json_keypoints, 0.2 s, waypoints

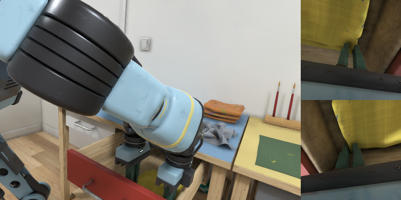R 526 -207 689, -8 -2 -100, 68 73 -7, 12. L 437 -123 690, -1 -9 -100, -68 -73 8, 12. Base. Camera 376 -586 1058, 19 95 -23, 98 -18 9
{"right": {"points": [535.5, -205.4, 809.0, 515.0, -218.9, 690.5, 536.2, -195.7, 688.4]}, "left": {"points": [438.3, -111.8, 809.1, 426.1, -134.5, 690.8, 447.6, -111.2, 688.4]}, "base": [0.0, 0.0, 0.000]}

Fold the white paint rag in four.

{"right": {"points": [533.5, -207.0, 809.0, 510.8, -222.7, 690.7, 536.1, -195.2, 688.2]}, "left": {"points": [436.8, -114.7, 809.1, 422.8, -139.2, 691.0, 447.8, -112.3, 688.2]}}
